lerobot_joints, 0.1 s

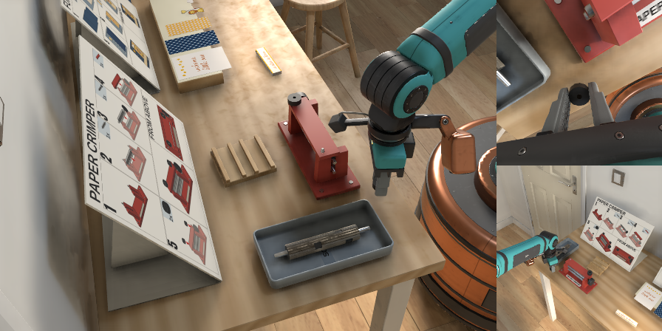R joints -7 0 113 0 66 -145, 627 71 34, 0 1 -100, -46 -89 -1, 26. Camera 1067 576 765, -24 -65 -72, -91 42 -7
{"j1.pos": -7.1, "j2.pos": 0.0, "j3.pos": 113.2, "j4.pos": 0.3, "j5.pos": 66.5, "j6.pos": -145.5, "grip.pos": 24}

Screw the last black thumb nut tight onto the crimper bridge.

{"j1.pos": -7.0, "j2.pos": -0.3, "j3.pos": 112.5, "j4.pos": 0.3, "j5.pos": 67.6, "j6.pos": -145.5, "grip.pos": 14}
